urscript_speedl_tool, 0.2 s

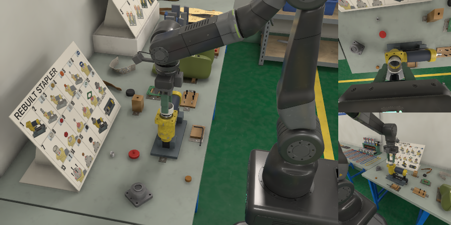R -3 684 898, 0 100 0, 21 0 98, 41. Base. Camera 1673, 0 62 78, 100 -1 0

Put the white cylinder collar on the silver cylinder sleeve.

speedl(in_tool([0.006, -0.001, 0.002, 0.00, 0.00, 0.00]), a=5)
rq_move(170)
set_base([0.000, 0.000, 0.00])
